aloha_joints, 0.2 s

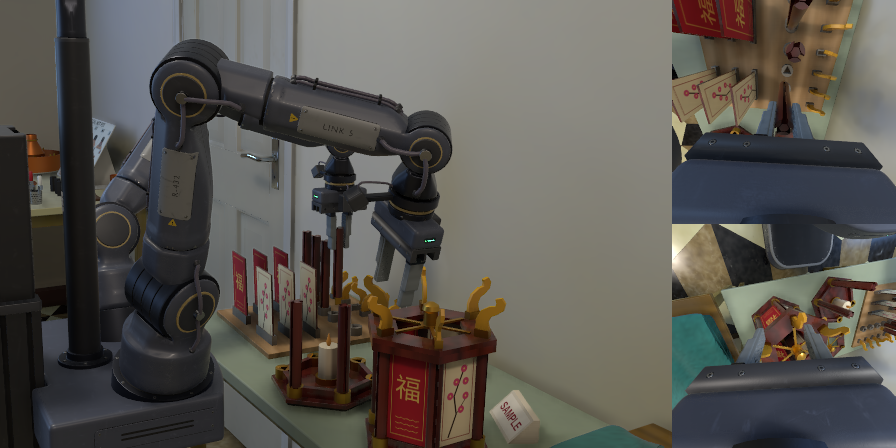R joints -18 -1 -50 93 -3 86 -32, 322 -407 292, 1 29 -96, 1 96 29, 56. L joints -2 39 13 75 -29 74 -69, 553 174 198, 1 0 -100, 100 -1 1, 21. Torso joints 447. Base. Camera -312 -1381 642, 47 85 -22, 88 -48 2
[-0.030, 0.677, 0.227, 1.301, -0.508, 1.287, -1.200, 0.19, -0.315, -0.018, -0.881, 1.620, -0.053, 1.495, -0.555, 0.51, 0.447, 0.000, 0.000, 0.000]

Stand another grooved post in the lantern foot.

[-0.141, 0.669, 0.246, 1.318, -0.500, 1.324, -1.096, 0.00, -0.314, -0.017, -0.881, 1.620, -0.052, 1.495, -0.555, 0.51, 0.447, 0.000, 0.000, 0.000]
